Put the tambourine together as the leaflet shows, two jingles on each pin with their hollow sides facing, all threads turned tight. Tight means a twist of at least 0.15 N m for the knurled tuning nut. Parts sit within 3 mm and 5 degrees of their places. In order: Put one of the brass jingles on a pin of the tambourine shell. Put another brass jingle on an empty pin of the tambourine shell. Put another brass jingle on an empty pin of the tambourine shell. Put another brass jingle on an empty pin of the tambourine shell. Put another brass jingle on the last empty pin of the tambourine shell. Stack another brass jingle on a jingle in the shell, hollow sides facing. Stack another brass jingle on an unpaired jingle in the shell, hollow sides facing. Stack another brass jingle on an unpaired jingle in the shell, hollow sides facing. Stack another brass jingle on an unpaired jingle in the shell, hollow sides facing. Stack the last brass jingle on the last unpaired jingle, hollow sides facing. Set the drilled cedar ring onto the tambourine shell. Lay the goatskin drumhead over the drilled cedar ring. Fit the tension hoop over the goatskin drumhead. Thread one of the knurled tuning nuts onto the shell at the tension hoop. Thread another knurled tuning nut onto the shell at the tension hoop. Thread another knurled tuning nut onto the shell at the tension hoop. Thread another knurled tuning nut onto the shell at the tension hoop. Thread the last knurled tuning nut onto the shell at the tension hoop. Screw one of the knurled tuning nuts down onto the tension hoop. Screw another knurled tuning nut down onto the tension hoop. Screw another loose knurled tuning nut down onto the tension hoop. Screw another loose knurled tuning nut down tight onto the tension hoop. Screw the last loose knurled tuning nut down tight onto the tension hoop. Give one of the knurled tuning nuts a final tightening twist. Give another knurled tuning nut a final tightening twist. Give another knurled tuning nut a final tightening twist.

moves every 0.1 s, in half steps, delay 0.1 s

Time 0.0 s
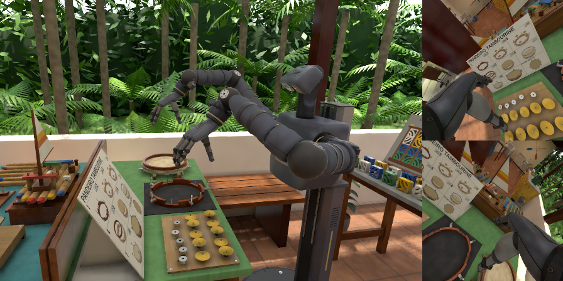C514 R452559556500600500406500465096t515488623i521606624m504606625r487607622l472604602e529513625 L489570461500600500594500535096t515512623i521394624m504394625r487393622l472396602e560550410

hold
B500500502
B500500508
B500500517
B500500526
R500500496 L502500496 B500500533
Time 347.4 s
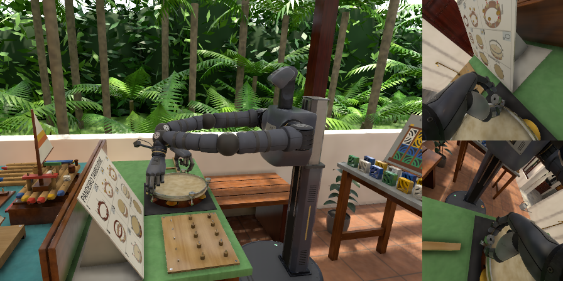C514 R470624580500600500598500482034t514522624i523571625m506571626r491540566l479539559e497573637 L443624518500600500504500600033t515477624i523429625m507429625r490460566l479461560e519570513

hold
Rt501506500i500495500m501494500 Lt500494500i500505500m500506500
Rt501512500i500489500m501488500 Lt500488500i500511500m500512500
Rt500504500i500496500m500497499 Lt500498500i500501500m500501500
Rt500506498i500498499m500497498r500500499l500500499 Lt501494498i500502499m499501499r500500499l500500499
Rt501512496i499497498m499496497r500500497l500500497 Lt501488496i499503498m499503497r500500497l501500497
Rt502517495i499494498m500493498 Lt502484495i499507498m499507497
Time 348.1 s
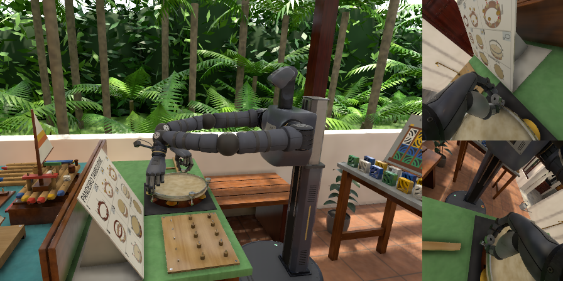C514 R470624580500600500598500482021t515528624i523564625m506564625r491540566l479539559e497573637 L443624518500600500504500600023t515472624i523434625m506434625r490460565l478461559e519570513

Rr499500497l501500497 L500498498r500500497l501499497
Ri500494499m500494498r499500497 Lt502485496r500500497
R502498500500502502500l501501498 L500498496500502500500l500500498
R502498500500512502500r500501497l500501498 L500498498500514500500r500500497l500500498
R502498500500528500500l500500498 L500498496500528500500i500505499l500500498
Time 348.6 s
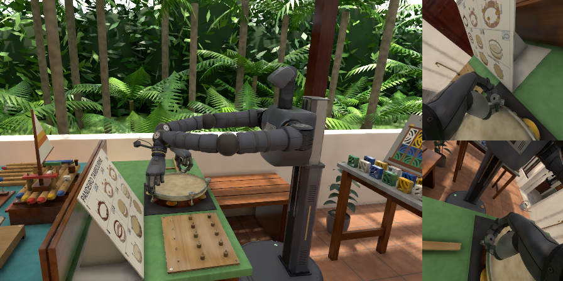C514 R470624580500600500598500482017t515531624i524563625m506562624r490540561l479540555e497573637 L443624518500600500505500600017t514469624i523437624m506437624r490460561l479460555e519570513

R500500500500548500500r500501497l500500498 L500498496500548502500i499506499r500499497l500499498e523488441
R500500500500568500500 L500498496500568502500
R502500500500588500500e501506600 L498498496500586500500
R500500500500600500500r500501498l500501499 L498498498500598500500m501503499r499499499l500499499e550494414
R500498500498606500500 L500498498500602500500
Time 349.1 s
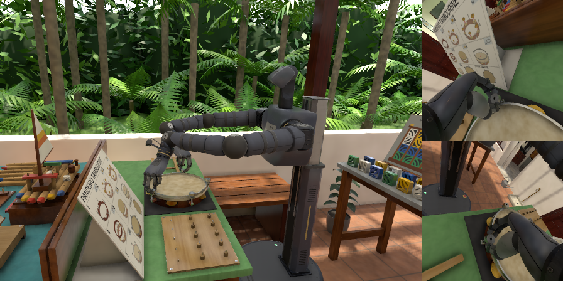C514 R470624580500600501576501435017t515531624i524563625m506563624r490541557l479540552e497574654 L443624518500600500554500584017t515469624i523437625m505438623r490459557l479459552e525569497

R500500500498604500500 L500498498502600500500
R502498500498594500500e517464573 L500498498502592502500t500484495i500508497m500505499r500499499l500499499e545502446
R500498500498586500500 L498500500502586502500
R500498498498578500500e511448531 L498498500502578502500e523496475
R500498498498572500500 L500498500502570502500
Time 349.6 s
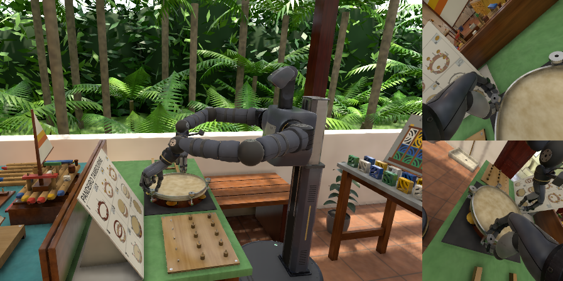C514 R470624581500600501495501400017t515531624i524563625m506563624r490542556l478541551e501568676 L443624518501600500599499512017t515469624i524437625m506438624r490458556l478458551e537569481

R500498500500568500500e504450502 L500498500500566502500
R500500500500568500500 L500498500500566500500
R500500500500570500500e497470482 L500498500500568500500
R500498500500574500500 L500500502500570500500
R500498498500582500500i498493498m499493498r500501500l500501499 L500498502500568500500
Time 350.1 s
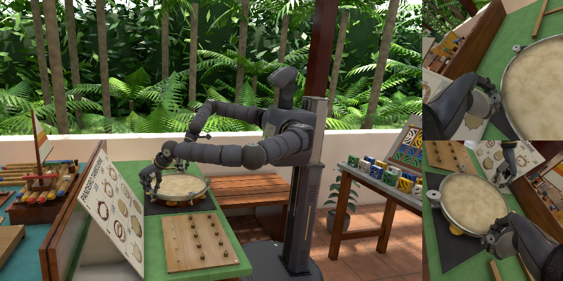C514 R470624581500600500435500424017t515531624i524563625m506563624r490542556l478541551e502557676 L443624518500600500587500450017t515468624i524436625m506437625r490458556l478458551e538572481

R498498500500596500500e483500437 L500498502500562500500
R498498500500604500500 L502500502500546500500
R498498500500608500500e484498409 L502498502500522500500
R500498500500596500500
R500498500502576500500
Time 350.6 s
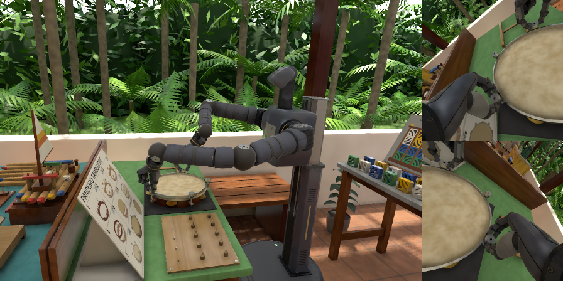C514 R470624580500600499401500511017t515531624i523563625m506562625r490543556l478542551e497556655 L442624518500600501555500417017t515469624i524437625m506437625r490458556l478458551e531576489

R500498500502550498500
hold
R502498500500506500500
R502498502500502500500
hold
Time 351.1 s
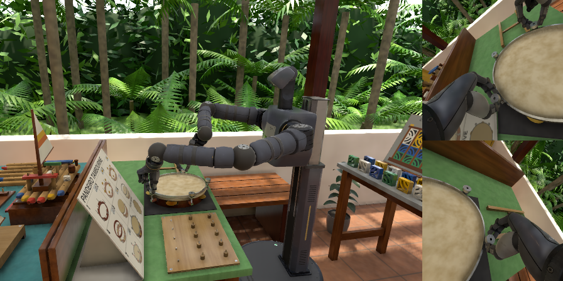C514 R470624580500600500408500540017t515531624i523563625m505562625r490543556l478542550e497558649 L442624518500600501555500417017t515469624i524437625m506437625r490458556l478458551e531576489

R500498500500498498500t501508498i500497499m500497499 Lt501492498i499504499m500503499
R500498500500496500500t499500500i500499500m500500501 L502498502500496500500t500501500i500501500m500501500
R500498500500488500500t500499500i500502500m500502500 L502498502500488500500t500501500i500499500m500499500
R502500500500478500500t500498500i500503500m500503500 L502500500500478500500t500502500i500497500m500497500
R502500502500460500500t500497500i500504500m500504500e502492534 L502500500498460500500t500502500i500495500m500496500
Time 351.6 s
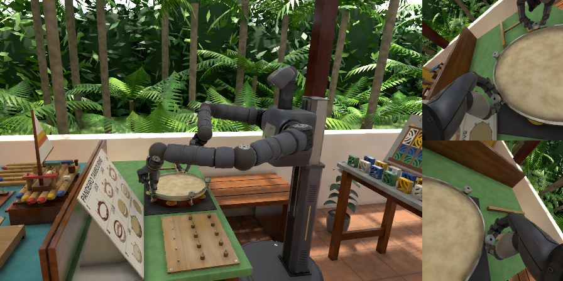C514 R469624580500600500407500536020t514529624i523564625m505563626r490543556l478542550e497558650 L442624518501600501559500419020t514471624i524436625m506437625r490458556l478458551e532576488

R502500502500438500500t500494500i500505500m500506500r500499502l500499501 L500500498498438500500t500505500i500494500m500493500r500501502l500501501
R500500502500426500500i500504500m500506500r500500504l501497503e509490566 L500498500500426502500t501505500r500503503l501502504e532470463
R500500502500422500500i500503500m501504500r500499504l500499504 L502500502500424502500r500501506l500501503
R500498500498420500500r500497504l501498504 L502500502500424500500r500501504l501502505
R502500500498418498500r500498504l501499505e515502561 L500500500502420500500t500501500r500500503l500500503e498488504
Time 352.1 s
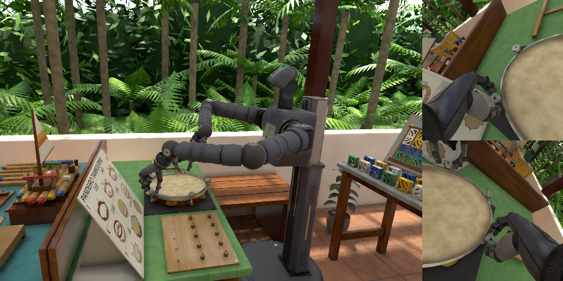C514 R470624580500600501402500480033t514523624i523570625m506571625r490542560l478540553e499556664 L443624518500600499593500462032t515476624i524429625m506429625r490460560l478459554e539570480

R500502502500416498500t501500500r500498503e516488551 L498498500502418500500r500500502l500500503
R500500502500420500500r500500502l500501503 L498500500500422500500r500500502l500500502
R500498500498428500500r500500502l500500502e509496524 L498498500500430500500r500500502
R498500500498434500500 L500500500500434500500r500500502
R498500500500436500500r500500502 L500500500500436500500r500500502l501500501
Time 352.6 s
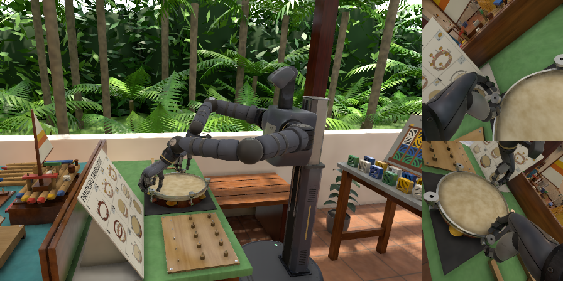C514 R470624580500600501442501418034t515523624i523571625m506571625r490540564l479539559e502555676 L443624518500600500595500532033t515477624i524429625m506429625r490460564l478460558e535567483

R500500500500434500500e496530500 L500500500500438500500e468494543
R500500500500434500500 L500500500500438500500l501501501
R500500500500430500500 L500498502500434500500
R500502500500418500500 L500502502500424498500
R500500500500408500500e485540443 L500502500500418498500
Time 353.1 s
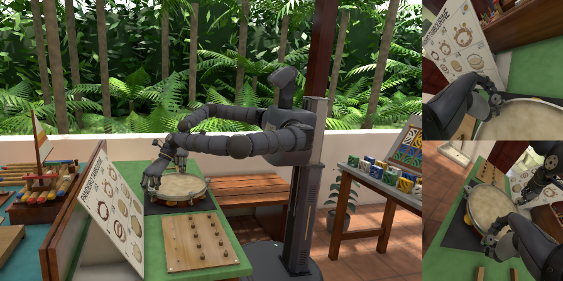C514 R470624580500600501500501400034t515523624i523571625m506571625r490540566l479539560e501564675 L443623518499600501559500581033t515477624i524429625m506429625r490460566l479461560e527567495

R500500500500402500500 L500500500498426500500
R500500498500398500500e486514405 L500498500498442500500
R502500498500396500500 L502500500500468500500
R502498498500400502500 L502500500500488500500
R502500498502418502500e502492406
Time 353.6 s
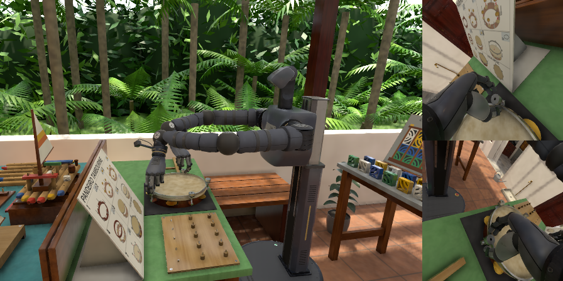C514 R470624580500600500580499440034t515523624i523571625m506571625r490540566l479539560e497571652 L443624518500600500505500600033t515477624i524429625m506429625r490460566l479461560e519569513

R500500500502438502500 Le498494502
R498498502502466500500 L500500502500502500500
R500500502502488500500
R500500502 L500498500
hold
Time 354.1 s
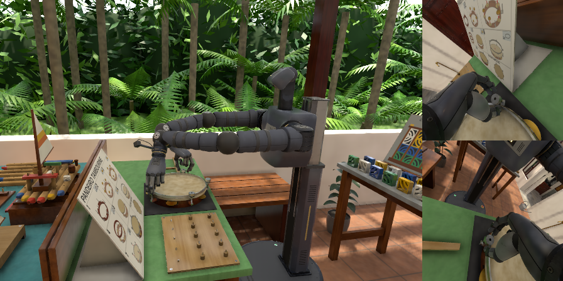C514 R470624580501600500599499483034t515523624i523571625m506571625r490540566l479539560e497571637 L443624518500600500504500600033t515477624i524429625m506429625r490460566l479461560e519569513

hold
hold
Rt500508500i500493500m500491500 Lt500492500i500506500m500508500
Rt500512500i500489500m500488500 Lt500489500i500510500m500511500
Rt500503500i500497500m500498500 Lt500490500i500510500m500510500
Rt500504499i500499500m500499499r500501499l500500499 Lt500498499i499498500m500498500
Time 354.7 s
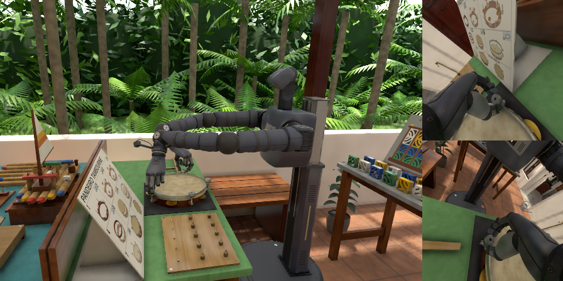C514 R470624580500600500599500483021t515528624i523565625m506564626r490540566l479539560e497570637 L443624518500600500504500600022t515472624i524435625m506435625r490460566l479461560e519569513

Rt501511496i499498498m500496497r500500497l501500498 Lt501493497i499498499m500499498r500499498l500500498
Rt502516495i499494498m499493497l501500497 Lt502486495i499502498m500503497r500500497l500500497
Rr500500497 Lt502485496i499504499r500500497l501500497
Rt501515496i500494499m500493498r500500497l501500497 Lt502485496i499505499m500505499r500500497l501499497
R502498498500506500500r500500497 L500498496500506500500i499505499m499506499r500500497
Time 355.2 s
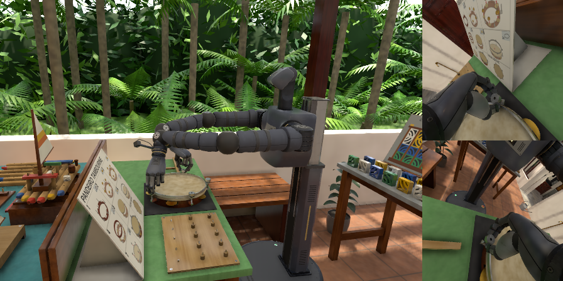C514 R469624581500600500599500483017t515531624i523563624m506563624r490540563l479539557e497570637 L443624519500600500505500600018t515469623i523436624m507437624r490460563l479461557e519569513

R502498498500518500500m500494498r500500497l500500498 L500498496500516500500i500506499r500500497l500500498
R502500500500534500500r500500497l500500498 L500498496500534500500r500500497l500500498
R502500500500554500500l500501498 L500498496500554500500l500500498
R502500500500574500500e498498588 L500500496500574500500t501485495r500499497l500499498
R500500500500592500500t503515495r499501498l500501499 L498500498500590500500e546488416
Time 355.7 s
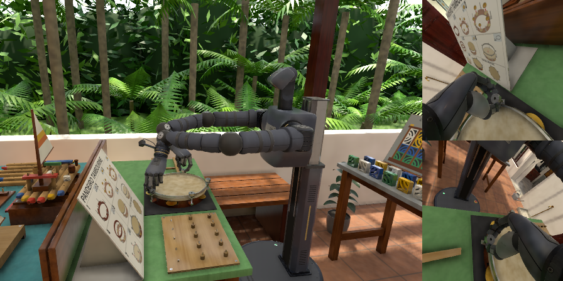C514 R470624581500600501591500458017t514531624i524562625m506562625r491540559l479539553e497571645 L443624518500600500529500596017t516470624i524437625m506439624r490460559l479460553e522568505

R500500500500602500500 L500498498500600500500
R500500500500606502500 L500500498502604500500r499499499l500499499
R500498500498600502500r500501499l500501499 L500500498502598502500
R500498498498588500500e517448557 L500498500502586502500t499484495i499507498m500505498r500499499l500499499e538502452
R500500498498580500500t502513496i498494498r500502499l500501499 L500500500500578500500
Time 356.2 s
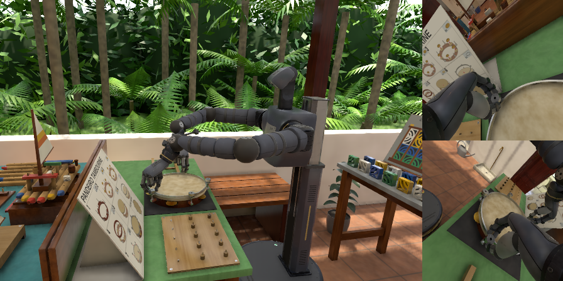C514 R470624581500600501523501403016t515531624i524563625m506563625r490541557l479540552e500567671 L443624518500600500593500538016t516469624i524436625m505439624r490459557l478459551e534568484

R500498500498572500500t502512496i498495498m500495498 L500498500502570500500t499488497i499506498m501504498r500498499e519498479
R500498500498564500500t501510498i499496499m500496499 L500498500502564502500t499490498i499505499m501504499
R500500498500562500500i499496499m500497499 L500500500500560502500
R502500500500562500500e505464486 L502500500500560500500
R502500500500566500500t502511496m500496498e498506494 L500500502500564500500t500490497
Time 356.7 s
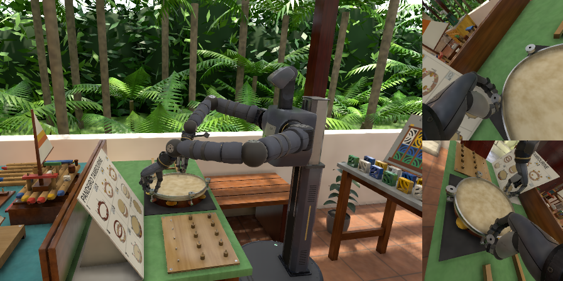C514 R470624580500600500458500409017t515531624i523563625m506562625r490542556l478541551e502550674 L443624518500600500597500474017t515469624i524436625m506438625r490457556l478458551e539569479

R500500500500570500500t503513496i499494498m500494497e490542496 L500500502500568500500
R498500500500576500500t503514496i499493498m500493497e485550483 L502500502500568500500i499506498
R498500500500590500500t503514496 L502500502500562500500
R500498500500604500500 L502500502500552500500
R500498500500608500500e482504409 L502500502500530500500t502487496i499506498m500506497
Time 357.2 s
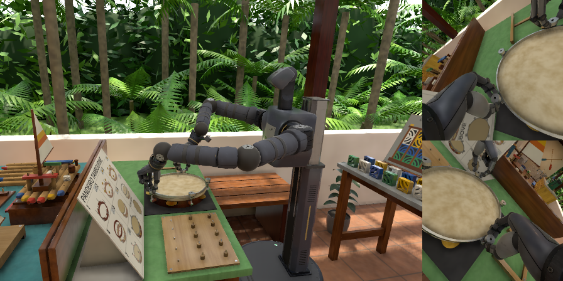C514 R470624580500600500410500457017t515531624i523563625m506562624r490542556l478541551e500556670 L442624518500600500565500424017t514469624i523436625m507438625r490457556l478458551e534575486

R498498500500602500500 Lt502486496i499507498m499507497
R500498500502582500500e494496420 Lt502484495i499507498
R500498500502558498500
R500498500502532498500
hold
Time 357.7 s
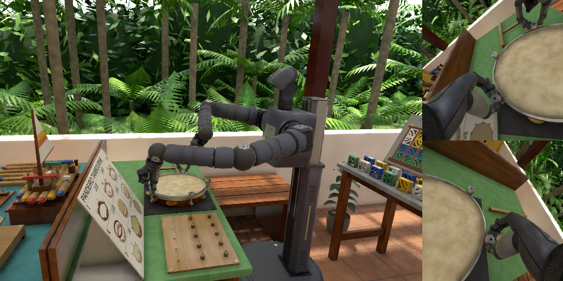C514 R470624580500600499406500535017t514531624i523562625m506562625r490542556l478541551e497556650 L442624518500600501555501416016t514469624i523437625m506438624r490457556l478458551e531576489

hold
R500498502500498500500t502510498i499496499m500496499 L502500502498496500500t502490497i499505498m500504498
R500498502500492500500t500502500i500499500m500499500e502490506 L502500502498492500500t500498500i500501500m500501500
R500498502500482498500t500499500i500501500m500501500 L504498502500482500500t500501500i500499500m500499500
R500500500500470498500t500498500i500502500m500502500 L502500500500470500500t500502500i500497500m500498500
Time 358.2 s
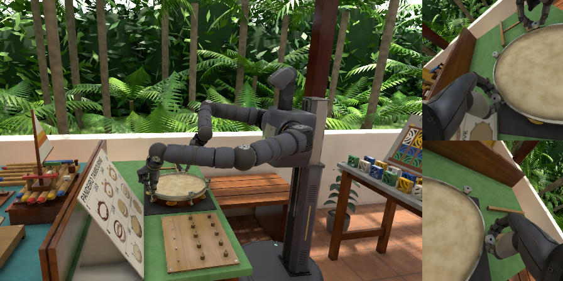C514 R470624580499600500407500537018t514530624i523563625m506563625r490542556l478541551e497555649 L442624518500600500557500418018t514470624i523436625m505438625r490457556l478458551e532576488

R502500500500450500500t500497500i500504500m500504500 L502500500498448500500t501503500i500496500m500497500
R502500502500432500500t500495500i500506500m500506500r500500501l500500501 L502500500498430500500t501505500i500494500m500495500r500501501l500500501
R502500502500424500500t500495500i500505500m500506500r500500503l500500503e509496568 L502498500500424500500t501506500m500493500r500502504l500502504
R500500502500422500500i500504500r500499503l500499503 L500498500500424500500t501504500m501495500l500501503
R500500500500420500500r500498507l501498505 L500500500500422500500r500501506l501502505
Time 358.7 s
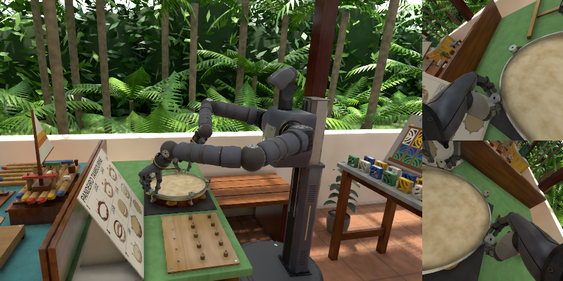C514 R470624580500600500401500487030t514524624i524569625m506570625r490542557l478541552e499555662 L443624518501600500590499456030t514476624i523430625m505431625r490458557l478459552e538572480

R500502502500416498500l500499503e515500557 L500500500500420500500l500500503
R500500502500416498500r500500504l500500503e516484545 L498498502500420502500r500500504l500500503
R500498502498424500500r500500502l500500502 L498498502500426502500r500500502
R500498500498432500500t501499500r500500502 L500500500500434500500r500500502l501500502
R500500500498436500500 L500500500500436500500
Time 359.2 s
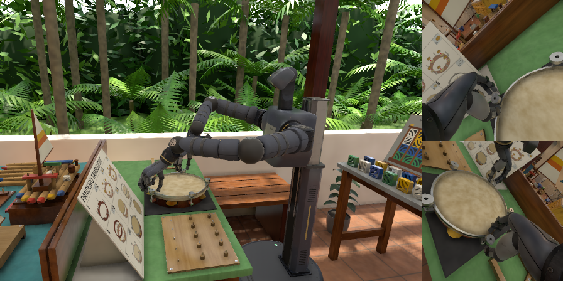C514 R470624581500600501437501422033t514523624i524571625m506571625r490541565l478540558e502553675 L443624518500600500596500526034t515477624i523429625m506429625r490459564l478460558e536567483

R498500500500436500500l501500501e498528506 L498500500500436500500r500501501
R498502500500434500500 L500500502500438500500r500501501l500501501
R500500500500432500500e491542486 L500500500500438500500
R502502500500424500500l500499501 L500500500500428500500
R500500498500414500500 L500500500500418498500
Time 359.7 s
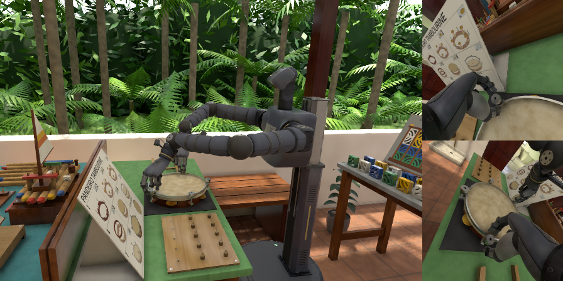C514 R470624581500600500493501400034t515522624i524571625m506571625r490540566l479540559e501562675 L443624518499600500565500576034t515477624i523429625m506429625r490460566l478461560e528567493

R500500500500406500500e481536431 L500500502500420498500
R500500500500400500500 L500502502500432500500
R502500498500396502500 L502500500500454500500
R502502498500396502500e489504383
R500500500502406500500
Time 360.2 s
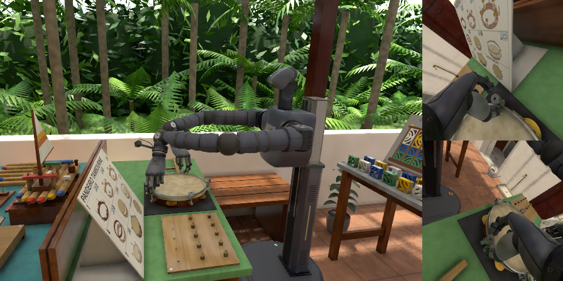C514 R470624580500600500573500432034t515522624i524571625m506571625r490540566l479539560e497571656 L443624518500600500506500600034t515477624i523429625m506429625r490460566l478461560e519570512

R500498500502426500500
R500498502502452502500
R500498502502480502500 L500500502
R500500502
hold
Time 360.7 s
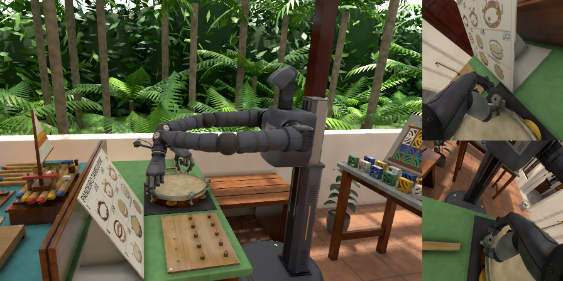C514 R470624580500600500598500482034t515522624i524571625m506571625r490540566l479539560e497571637 L443624518500600500505500600034t515477624i523429625m506429625r490460566l478461560e519569513

hold
Rt500509500i500493500m500492500 L498500500t500492500i500506500m500508500
Rt500512500i500489500m500488500 L498500502t500488500i500510500m500511500
R500500500500510500500t500506500i500494500m500495500 L498500502500510500500i500510500m500510500
R500500500500526500500t500504498i500500499m500500499r500500499l500500499 L500500500500526500500t501498499i500498500m500498500
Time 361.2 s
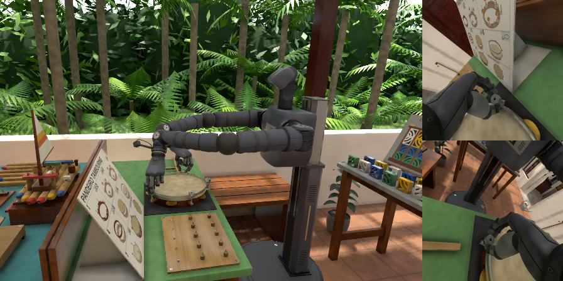C514 R470624580500600500598500481019t515529625i524563625m506563626r490540566l479539560e497571637 L442624518500600500506500600019t514471625i523436625m506437625r490460566l478461560e519569513

R500500500500544500500t501510497i499499499m500498498r500500497l501500498e498498554 L500500498500544500500t501493497i500498499m500500498r500499498l501500498
R500500500500562500500t502516494i499496498m500495497l501500497 L500500500500562500500t501486495i499502498m499503497r500500497e527488431
R502498500500584500500t502515496r500500497 L500498498500582500500i499504499r500500497l501499497
R502498500500600500500t503515496i499493498m500494498r500500497l501500497e509494615 L500498496500596502500t501485496i499506499m500506498r500500497
R502498500498606500500t503514496r500500497 L500498496500602502500r500500497l501500498
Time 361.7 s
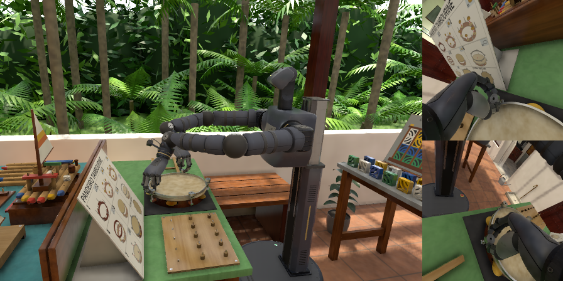C514 R469624580500600501572501431017t513532623i523564624m506563624r490540562l479539557e497571653 L442624519501600500559500581018t516469624i523436624m505437624r490460563l479460557e525568499

R502498500498604500500r500500497l500501498e517472599 L500498496500602500500r500500497l500500498e551496428
R502498500498594500500r500500497l500500498 L500498498502590500500t499486495r500500497l500500498
R500498498498584500500e516440545 L498498498502580502500l500500498
R500498500498576502500i499492498r500501498l500501498e507458518 L498498498502574502500r500499497l500499498e525500473
R500498500500568502500e512430507 L498498498502566502500t498488497i500505499m500505499l500499498
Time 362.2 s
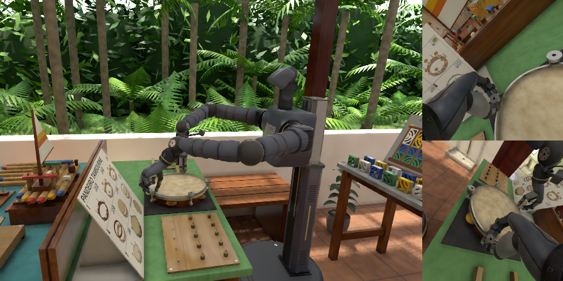C514 R470624580500600501493501400017t514532624i523564625m506563624r491540558l479539553e501562674 L442624518500600500600500509017t517469624i523436625m506437624r490460559l479460554e537569482

R500498500498562500500 L498498498500558500500t498487496m500506498l500499498
R502498500500558500500t503514496r499501499l500501499 L500498500500556500500t499486496i499506498r499499499
R502498500500562498500e502478492 L500498500500560500500t499489496i499505498m500505498l500499499
R502498500500566498500e494522498 L500498500500564500500t498491497i499504499m500504499r500499499
R498498500500568500500t504514496r500501499l500501499e488548497 L500498500500566500500t498489497m500505498r500498499
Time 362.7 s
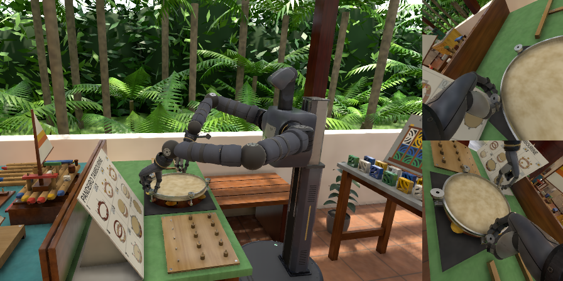C514 R470624580501600500439501421016t514532624i524564625m506563624r490542557l478541551e503548673 L442624518501600500589500454017t516468624i524436625m506437625r490458556l478458551e538571480

R498498500500578502500e485542479 L500498500500564500500t499486496i499506499m500506498
R498498500500594500500 L500500500500560500500t499489497i499505499m500505498
R500498500500604500500 L500498500500546502500t499491497i499504498m500504498
R498498500500608500500e484498411 L500498502500522502500t499489497i499505498m500505498
R498498500502596500500 Lt499490497i500504498m500504498
